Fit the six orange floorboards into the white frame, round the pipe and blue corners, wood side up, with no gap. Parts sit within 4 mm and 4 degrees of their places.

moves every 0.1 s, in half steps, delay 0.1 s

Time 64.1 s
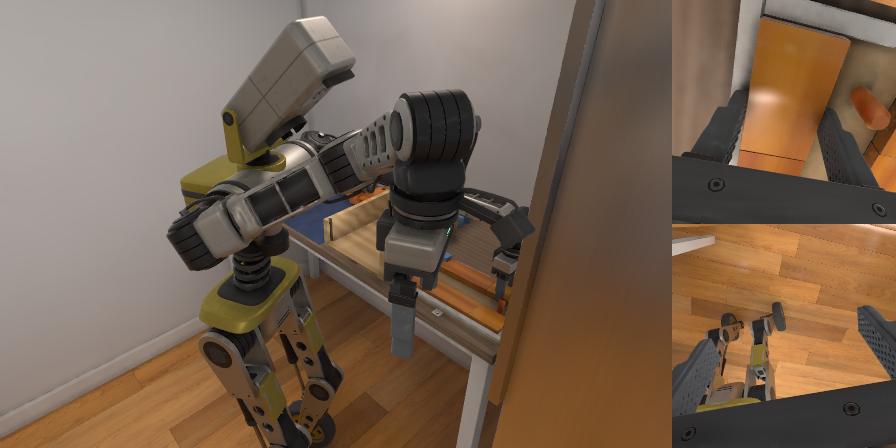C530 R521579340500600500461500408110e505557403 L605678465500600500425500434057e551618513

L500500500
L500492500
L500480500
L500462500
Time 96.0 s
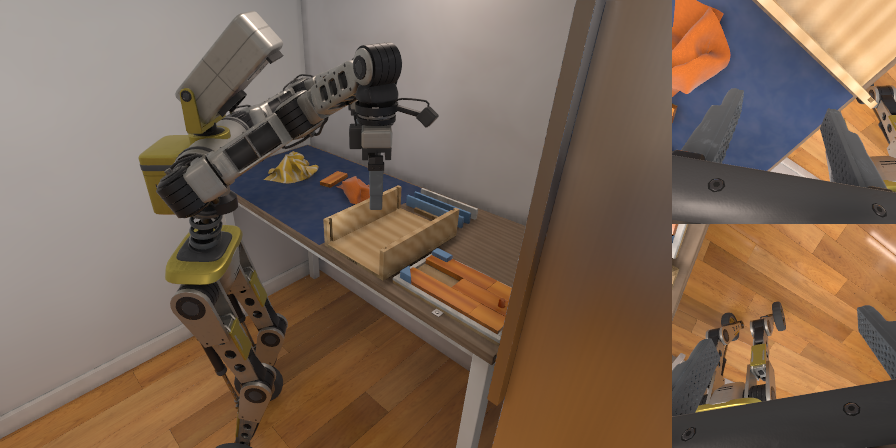C530 R516579422500600500496500400110e479557474 L517606579500600500467500406063e465578622

R498500499 L501500498 B500500511
L501500496500502500500
R500500497
hold
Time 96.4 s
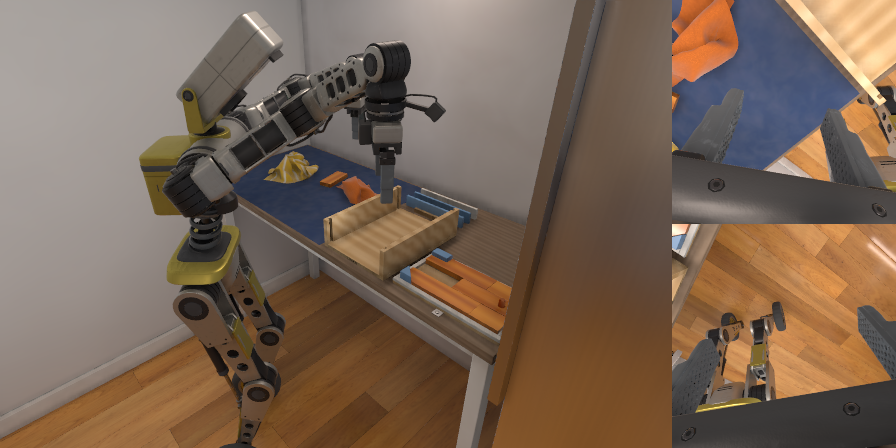C530 R519579426500600500500500400110e480557477 L514606583500600500470500405063e461578624

hold
hold
L500488500500500500507e498488499
L499472502e499474494
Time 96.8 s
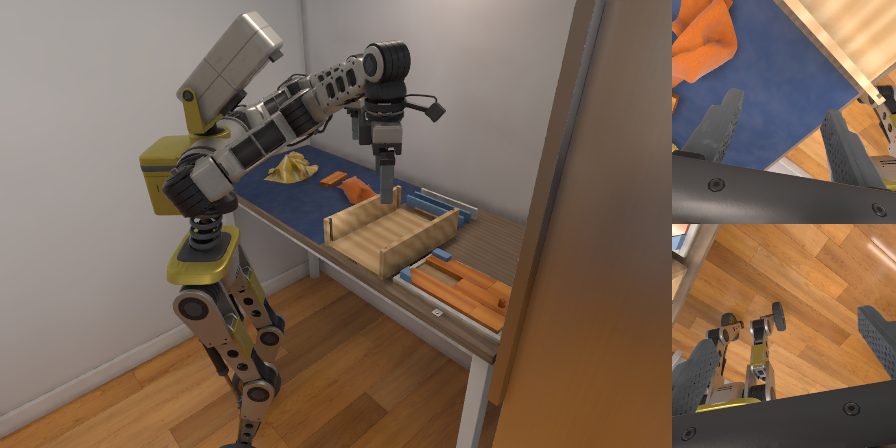C530 R519579426500600500500500400110e480557477 L514605583500600500470500405063e461578624

L498448509500496500500e492460494
L499436522500490500500e488452493
L497450548500478500500e475462504
L494476572500468500500e461476516
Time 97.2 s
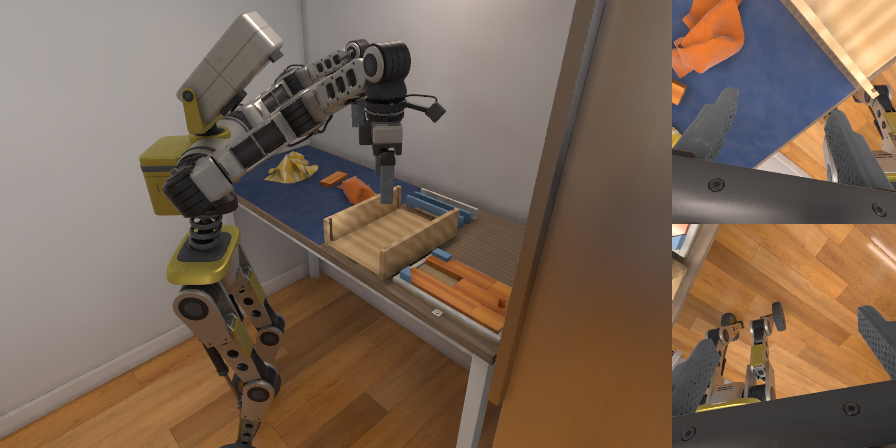C530 R519579426500600500500500400110e480557477 L514594586500600499475499403070e459570623

L493494594500460500500e453486523
L493498604500454500500e452488522
L489500609500452500500e460500520
L485500608502454501500
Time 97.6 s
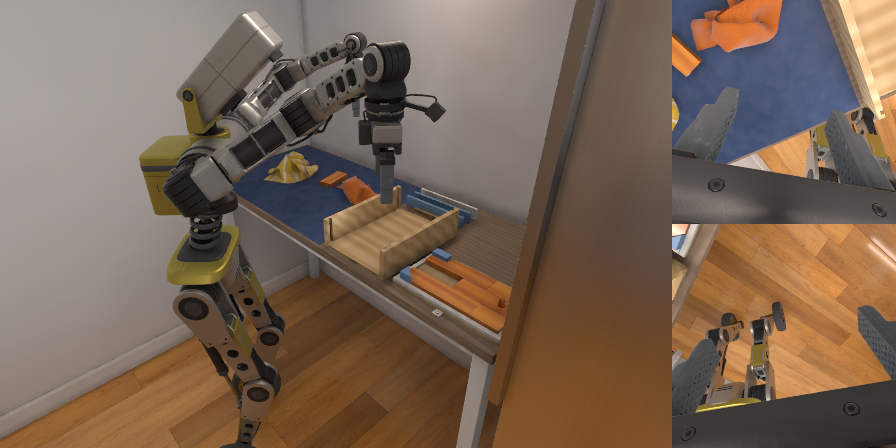C530 R519579426500600500500500400110e480557477 L512593606500600499506499400070e450566627

L481500610502454501500
L478500611503454500500
L474500610503454500500e469504512
L468500608502456501500e471496509
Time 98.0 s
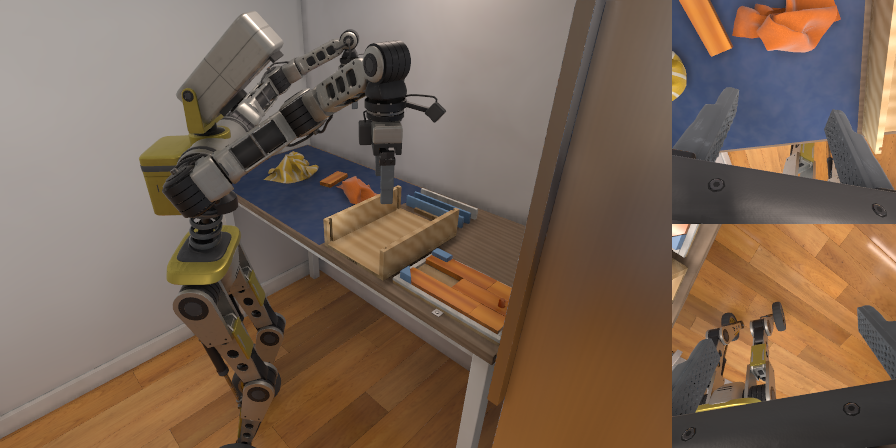C530 R519579426500600500500500400110e480557477 L508593630500600499539499408070e444569631

L465500608500458500500e475498507
L462504609500458500500e481502506
L463514604503460500500
L465528596503462500500
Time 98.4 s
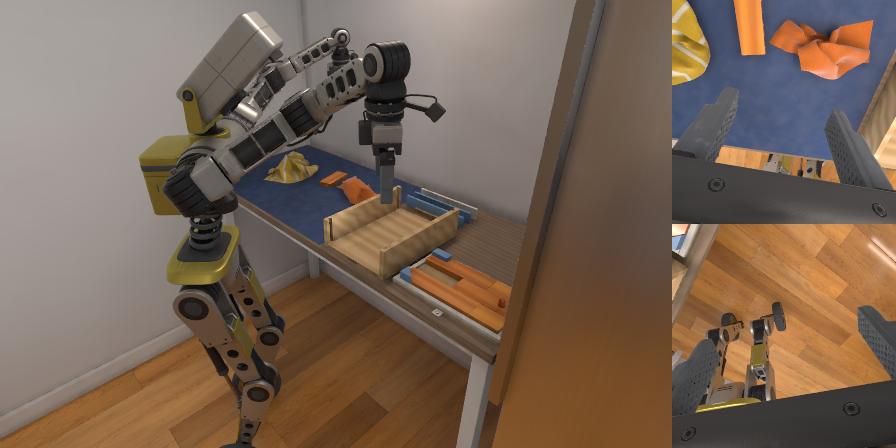C530 R519579426500600500500500400110e480557477 L500593653500600499566499425070e438569632

L471552580502468501500
L478574563502476501500
L485588541502486501500
L491592523503492500500
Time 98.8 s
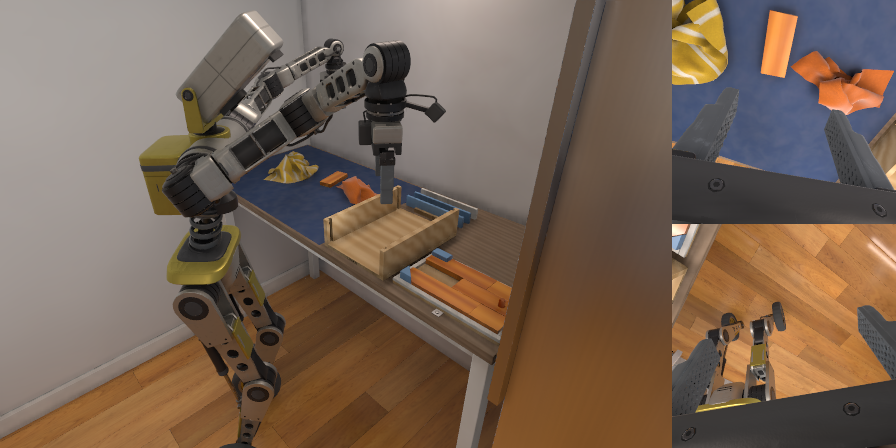C530 R519579426500600500500500400110e480557477 L494606669500600499581500441070e436574634

L497592510
L500590503
L500588500
L500588500
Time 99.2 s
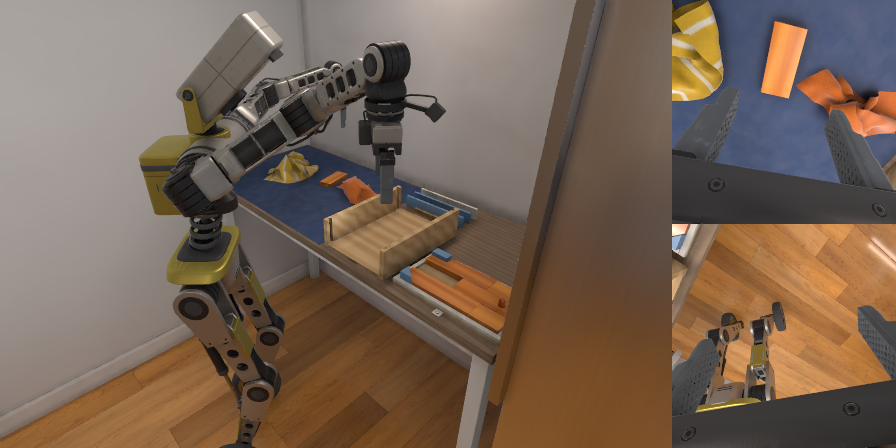C530 R519579426500600500500500400110e480557477 L493626671500600500582500443070e431583637

L500590500
L500590500
L501588498
L500588500
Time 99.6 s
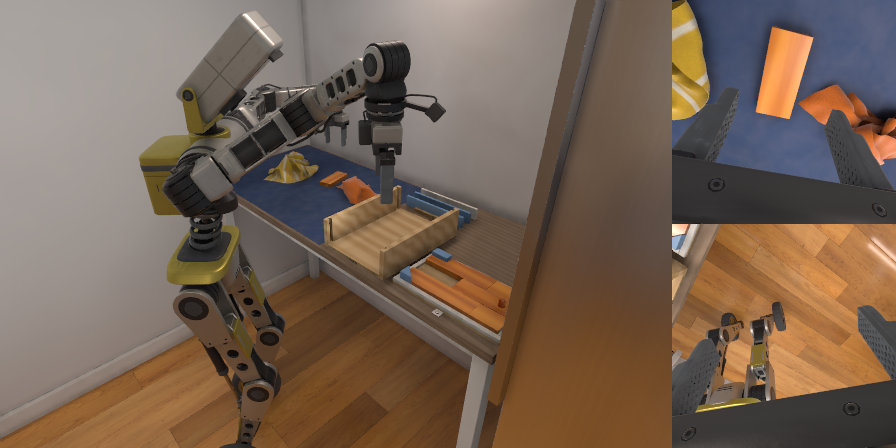C530 R519579426500600500500500400110e480557477 L493645671500600500582500443070e429587637

L500588500e510514500
Re501504498 L500588500e517518497
L500578500
L499566502
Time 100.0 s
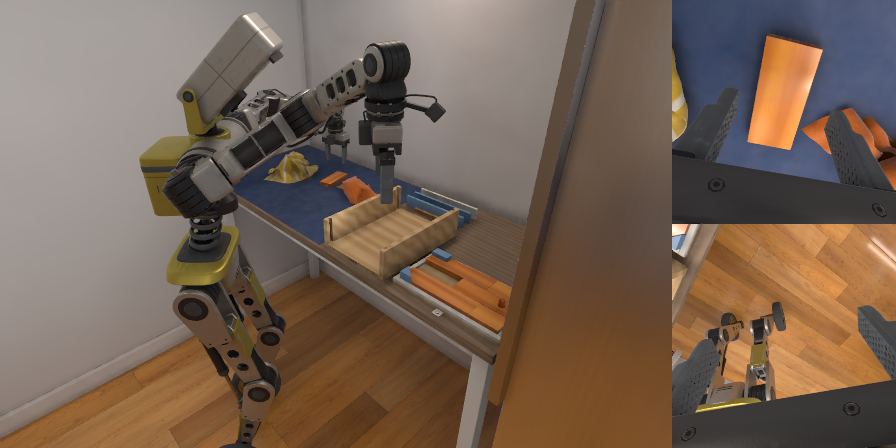C530 R519579426500600500500500400110e480557477 L493664671500600500582501443070e432590637

L500544500
L500528500
hold
L500504500
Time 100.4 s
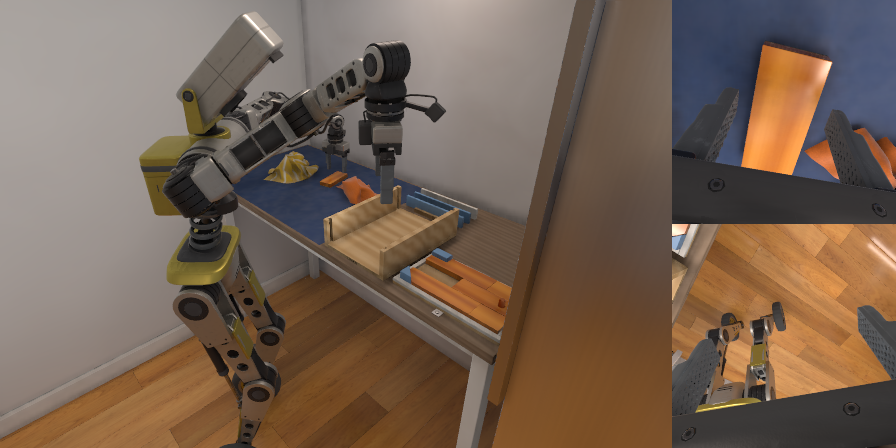C530 R519579426500600500500500400110e480557477 L493673671500600500582500443070e435592636

hold
hold
L500512500
L503524500
L501530498499500502500
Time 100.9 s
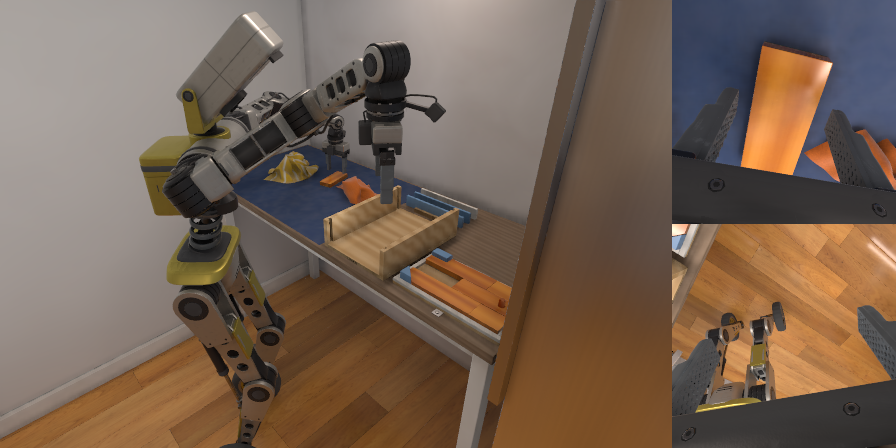C530 R519579426500600500500500400110e480557477 L493674671500600500582500443070e436592636

L501526498
L501514498
hold
hold
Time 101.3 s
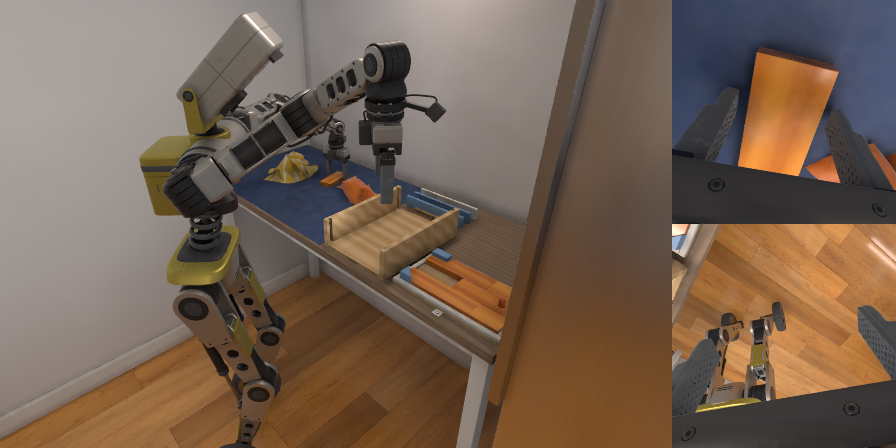C530 R519579426500600500500500400110e480557477 L493679671499600500582500443070e439593635

L500500500500500500460
L500500500500500500460
L500500500500500500460
L500500500500500500490
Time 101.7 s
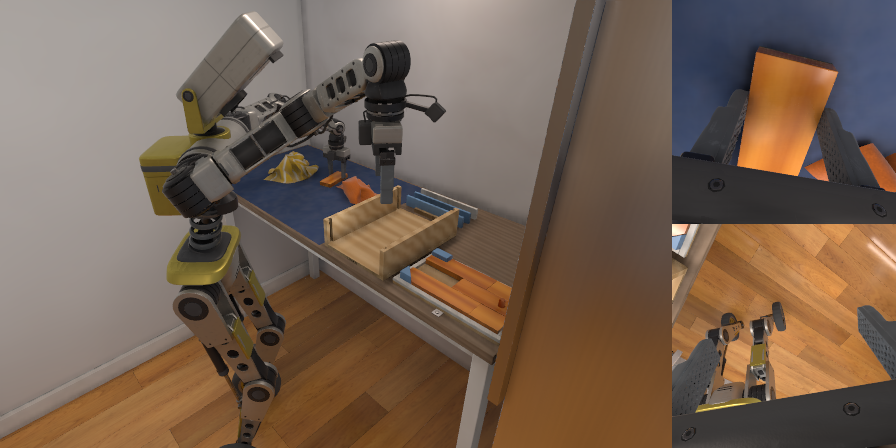C530 R519579426500600500500500400110e480557477 L493679671499600500582500443055e439593635

L500500500500500500490
L500500500500500500490
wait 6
L502500501
hold
hold
hold
L500488500
L500472500
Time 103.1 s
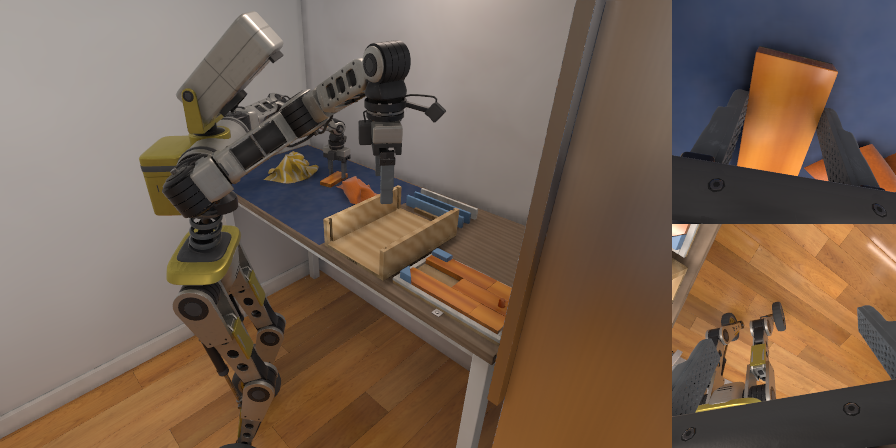C530 R519579426500600500500500400110e480557477 L494679671499600500582500443055e439594635

L501444498
L500420500
L500394500
L500378500
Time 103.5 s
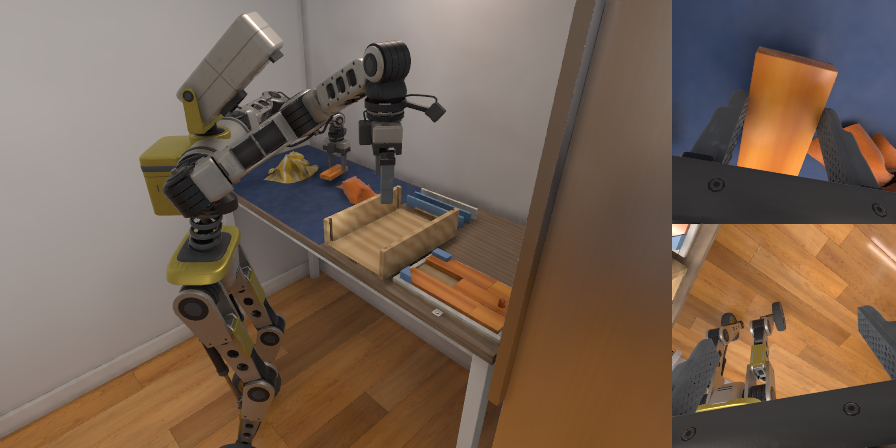C530 R519579426500600500500500400110e480557477 L494668671500600500582500443055e435591637

L500370500
L500370500
L500370500
L500368500
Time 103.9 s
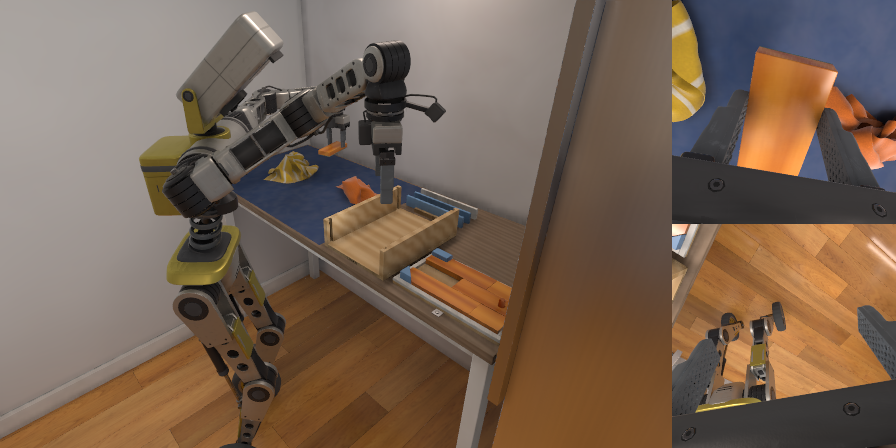C530 R519579426500600500500500400110e480557477 L494641671500600500582500443055e430588637

L501368498
L501370498
L501380498
L501396498e537442480
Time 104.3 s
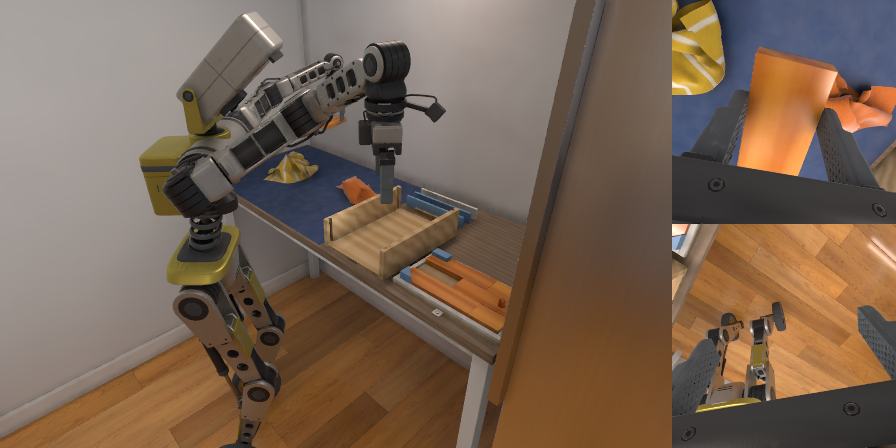C530 R519579426500600500500500400110e480557477 L494613671500600500582500443055e435582636

L503416500e528436476
L503432500e521440475
L500452500e513458479
L500472500e508474486
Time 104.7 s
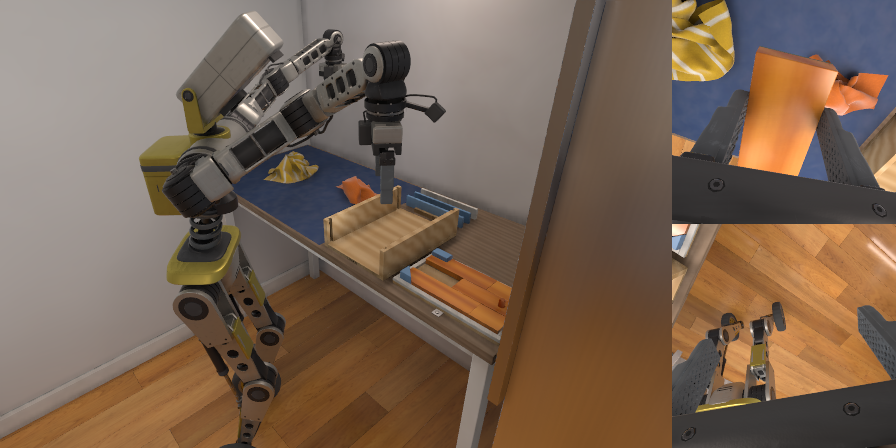C530 R519579426500600500500500400110e480557477 L494594671500600500582500443055e442569631

L500488500
hold
hold
hold
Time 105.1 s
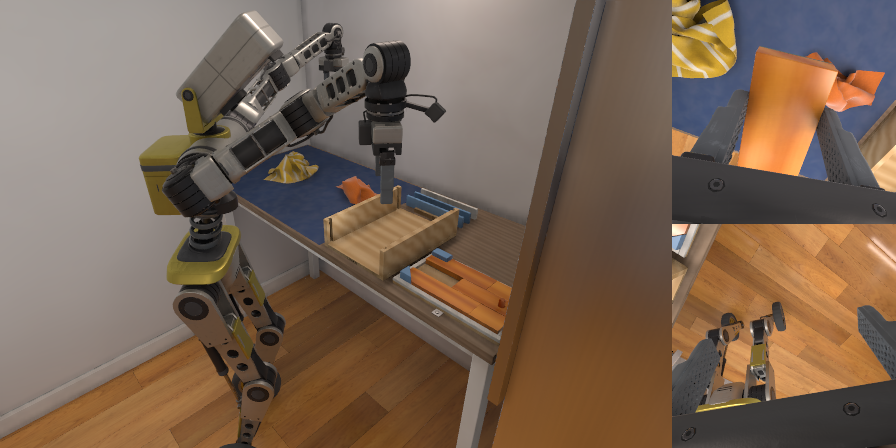C530 R519579426500600500500500400110e481557477 L494590671499600500582500443055e443566630

B500500497
B500500490
B500500479
R500500497 L501498498 B500500468
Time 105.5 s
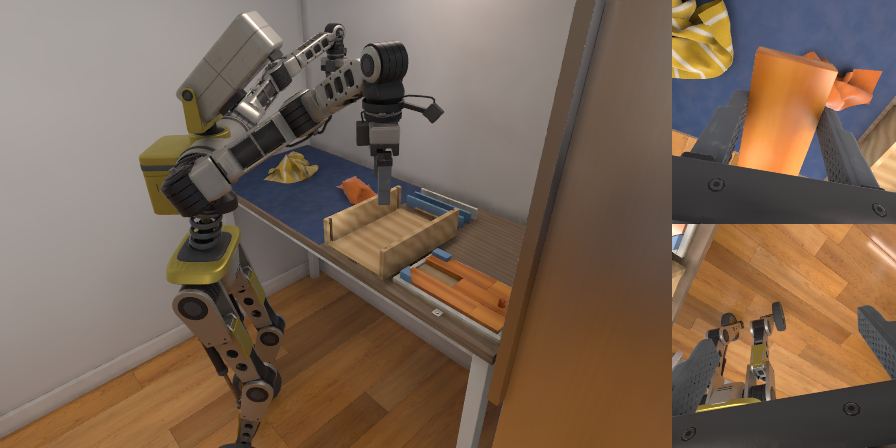C530 R518579424500600500498500400110e480557476 L497591670500600500581500441055e445566629

L502498497 B500500457
B500500448
R498500499 B500500440
L501498498 B500500433
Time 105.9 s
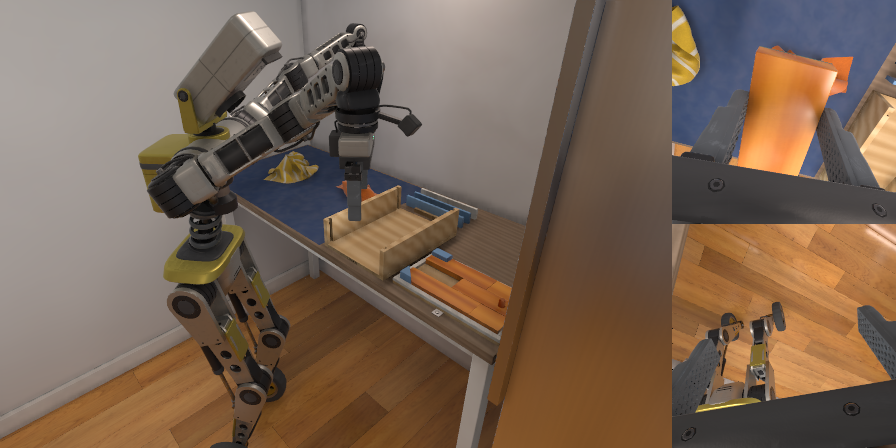C530 R505579409500600500485500401110e476557467 L518591655499600500572500431055e459566623

R498500499 B500500427
L501498498 B500500423
L501500498 B500500421
R498500499 B500500421
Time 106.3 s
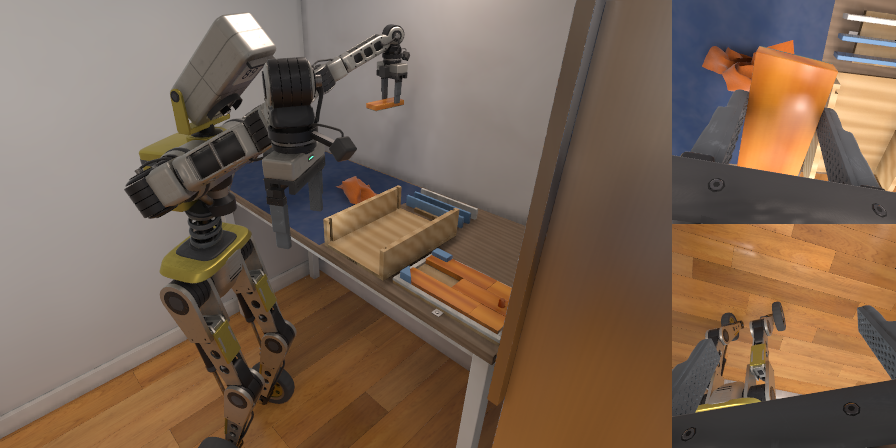C530 R481579390500600500463500407110e465557453 L548590627499600500555500417055e483565609

B500500422
B500500424
B500500427
B500500433
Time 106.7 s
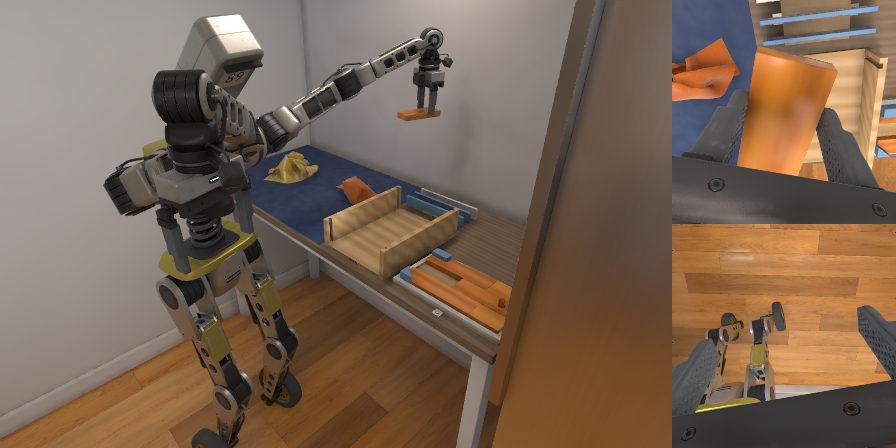C530 R451579375500600500443500418110e451557441 L572591591499600500535501406055e505565588

L499498502 B500500441
R502500501 L499498502498500499500 B500500449
B500500458
L500500503 B500500468
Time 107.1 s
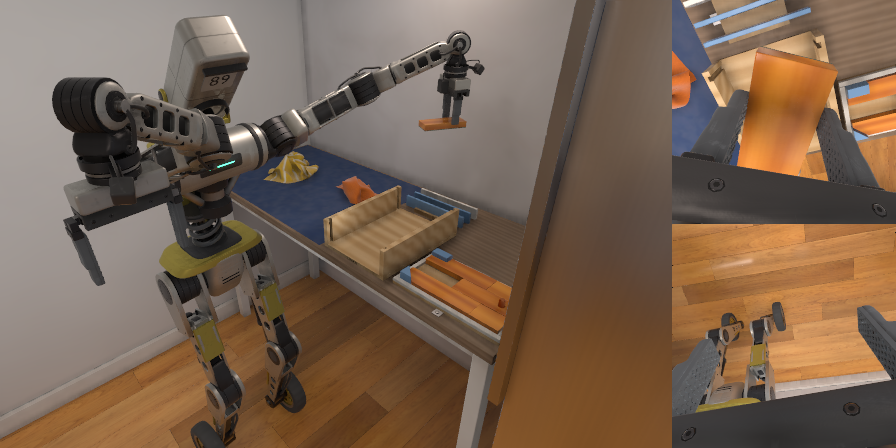C530 R428579370500600500429500429110e438557434 L584590561500600500518500402055e517565569

R502500501 L499500504 B500500480
B500500491
R503500502 L499500504
R503500500
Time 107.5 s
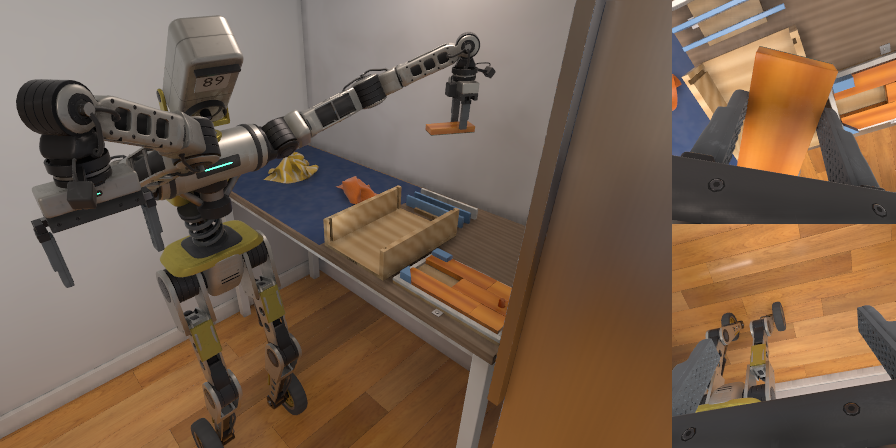C530 R421579369500600500426500433110e433557432 L586590552500600500513500401055e521566562

hold
hold
hold
hold
L499506492500504500500
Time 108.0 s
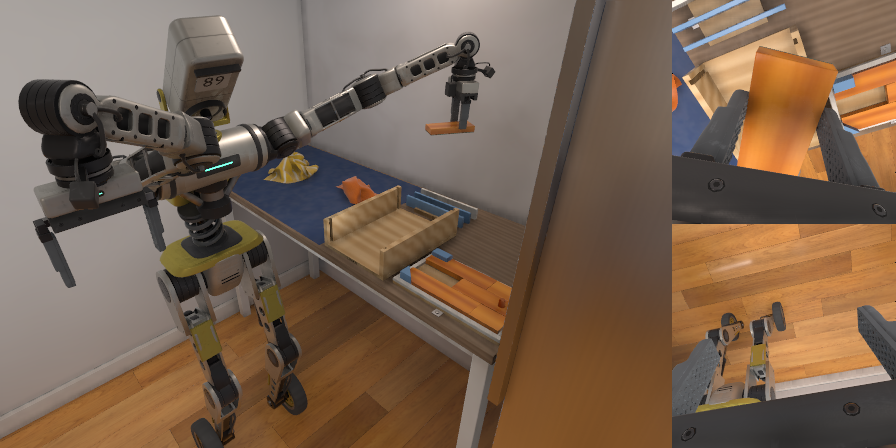C530 R421579369500600500426500433110e433557432 L586590553500600500513500401055e521566562

L496516482500508500500
L490532466500514500500
L488548449500520500500
L483562433500526500500
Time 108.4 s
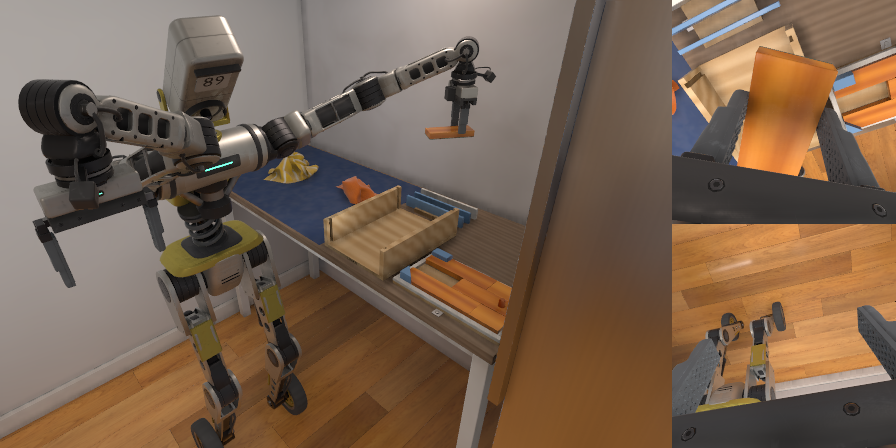C530 R421579369500600500426500433110e433557432 L585594549500600500507500400055e521569565

L479572420499532502500
L478576415499534502500
L480578413499536502500
L480580413499536502500
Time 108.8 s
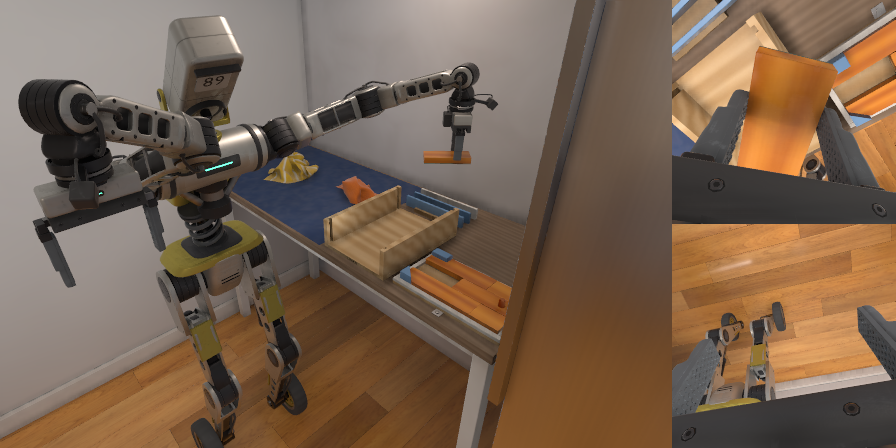C530 R421579369500600500426500433110e433557432 L581609533500600501485501401055e522575567

L480578413500536500500
L478578415498534499500
L480578413497534500500e514502463
L480578413499536502500e516500452
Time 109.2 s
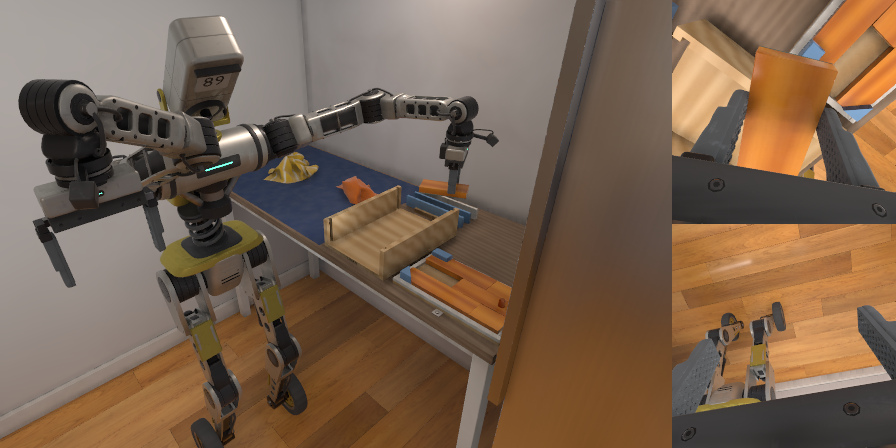C530 R421579369500600500426500433110e433557432 L577626514500600501460501409055e524578563

L480578413500536500500e518502441
L480576416500534500500
L481572421498532499500
L484570434498528499500
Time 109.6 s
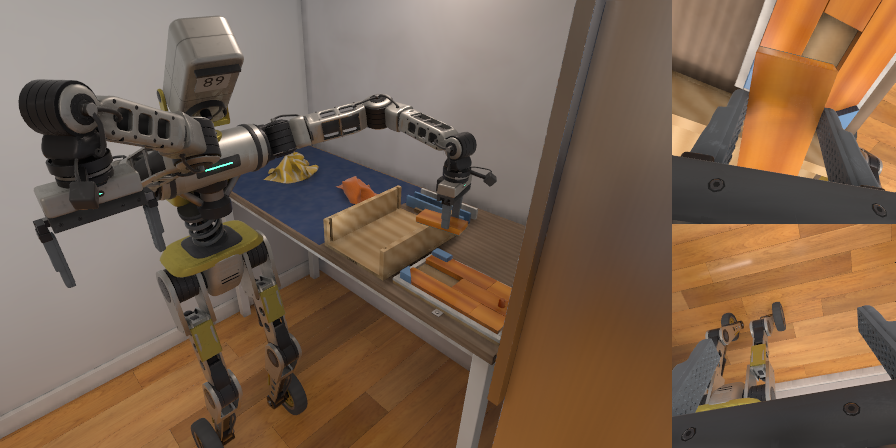C530 R421579369500600500426500433110e433557432 L572643496499600501438500422055e528578551

L489568447500522500500
L495562466500512500500
L497556483498506499500
L501542496
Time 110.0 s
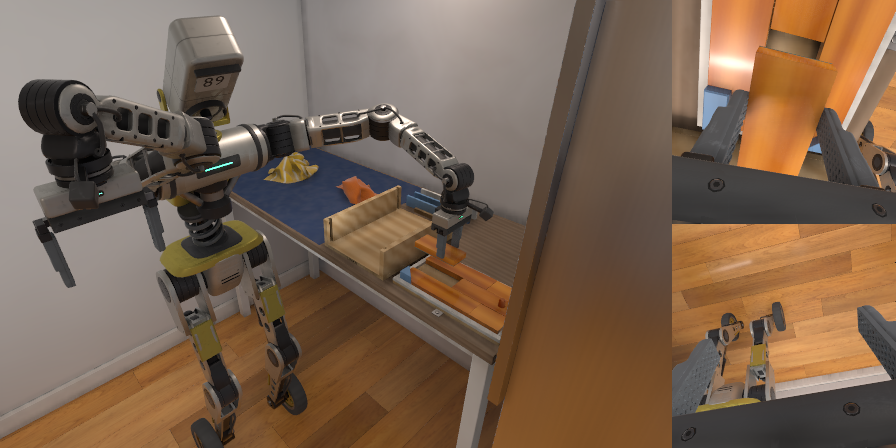C530 R421579369500600500426500433110e433557432 L569658484499600501426500433055e530583541

L500526500
L500510500
hold
L500500500
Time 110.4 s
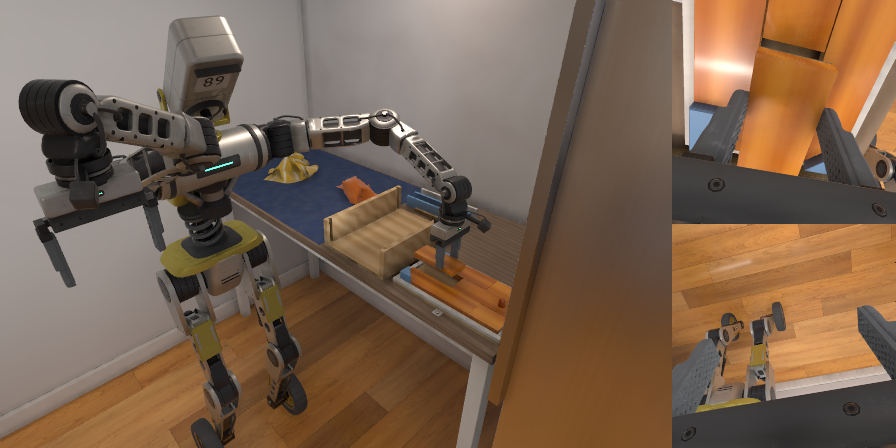C530 R421579369500600500426500433110e433557432 L569664484500600500425500434055e530586540

hold
L499500502502500501500
L498504503
L496510505502500501500
L498518506
L500524503
